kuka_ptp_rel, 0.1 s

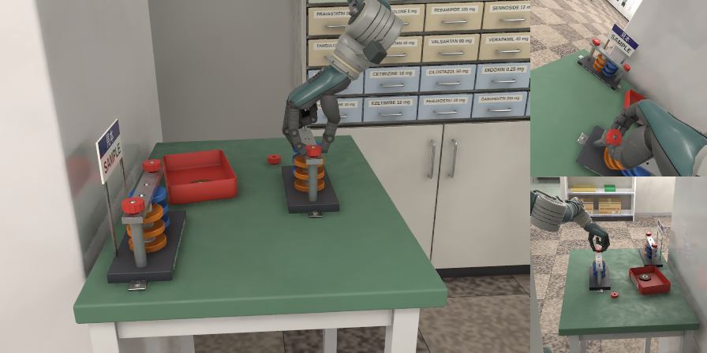R joints 73 24 -101 111 31 -77 91, 482 56 116, -1 1 -100, 99 14 -1, 19, tips 14 26 124, 24 61 125, 5 59 125, -10 40 58, -21 40 53. Torso joints 827. Camera 450 921 406, 12 -92 -37, -99 -12 -3

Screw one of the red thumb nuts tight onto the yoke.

GRIP(4.6)
SET_middle({middle_x 0.8, middle_y 1.7, middle_z 0.7})
SET_ring({ring_x 0.1, ring_y 0.7, ring_z -1.2})
